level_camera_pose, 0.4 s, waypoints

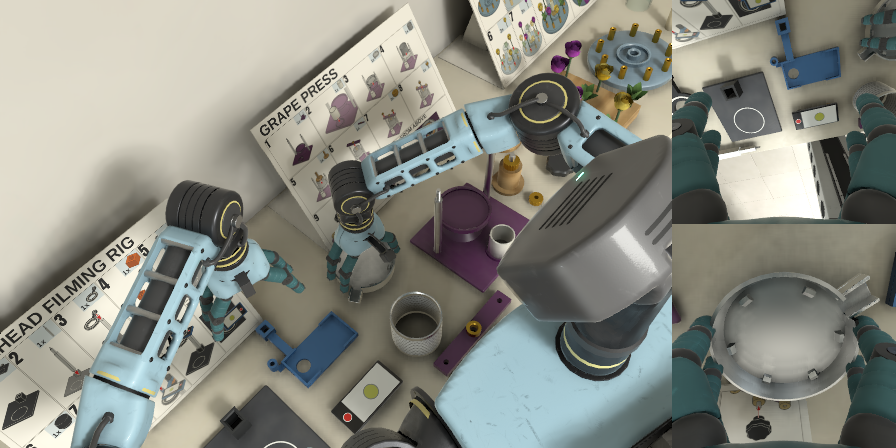R -74 969 573, 0 100 -1, -78 -1 -63, 108, tips 20 -62 132, 19 63 132, -19 64 132, -19 -63 132. L -221 762 396, 0 100 0, 86 0 52, 112, tips 19 66 131, 19 -66 131, -19 -66 131, -19 66 131. Base. Camera 1014, -11 82 56, 99 13 0
R481742393500600499422499437108t500500500i500500500m500500500r500500500 L445690349500600500586500552112t500500500i500500500m500500500r500500500 B500500500

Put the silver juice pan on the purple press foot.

R491700398500600500425500433093t499524504i500461504m500462505r500539504
